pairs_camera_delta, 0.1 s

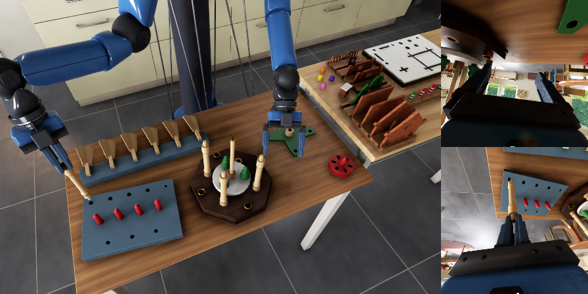R -371 43 685, 21 79 58, 80 -48 36, 9. L 189 16 879, -4 100 4, 100 4 -3, 94. Base. Camera 1512, -1 -61 -79

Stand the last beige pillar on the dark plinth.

R: position x=+24 y=-23 z=-11 rotation rx=-0.3 ry=+1.2 rz=+1.0 grip=-9 | L: position x=+0 y=+0 z=+0 | base forward=+0 left=+0 turn_left=+0.0
